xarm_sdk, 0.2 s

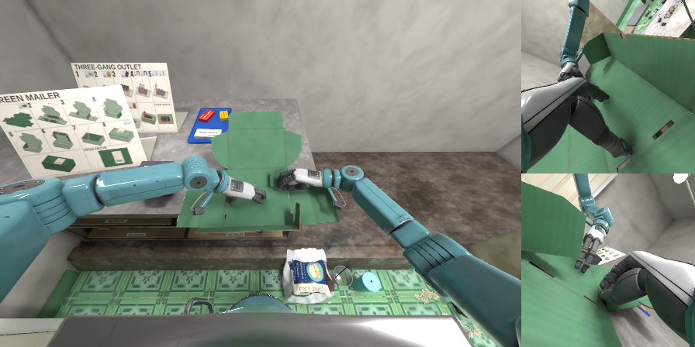R 499 -80 876, 12 67 -73, 12 72 68, 3, tips 15 38 124, 21 55 125, 4 57 125. L 447 53 866, 26 -2 -97, 0 100 -3, 96, tips 16 11 122, 21 -100 126, 4 -107 126. Base. Head 0 50. Camera 132 0 1392, 64 0 -77, 0 -100 0
right.set_servo_cartesian([498.8, -80.5, 875.8, 137.1, 0.1, 170.2])
right.set_gripper_position(28)
right.move_thumb(15.2, 38.0, 124.4)
right.move_index(21.0, 55.3, 125.3)
right.move_middle(3.5, 57.2, 125.4)
left.set_servo_cartesian([447.0, 52.9, 865.7, -178.5, 14.8, -179.4])
left.set_gripper_position(850)
left.move_thumb(15.7, 10.8, 122.2)
left.move_index(20.9, -100.2, 125.8)
left.move_middle(4.3, -106.9, 125.5)
base.move(0.0, 0.0, 0.0)
head.move(0.0, 50.4)

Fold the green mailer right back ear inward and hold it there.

right.set_servo_cartesian([478.8, -104.5, 874.8, 137.2, 0.0, 170.1])
right.set_gripper_position(31)
right.move_thumb(15.2, 37.4, 124.5)
right.move_index(20.7, 55.7, 125.7)
right.move_middle(3.4, 57.3, 125.5)
left.set_servo_cartesian([444.0, 56.1, 853.1, -180.0, 14.2, -179.7])
left.set_gripper_position(747)
left.move_thumb(19.6, 7.7, 122.9)
left.move_index(23.8, -90.9, 128.1)
left.move_middle(4.3, -106.6, 125.6)
base.move(-0.1, -0.2, 0.0)
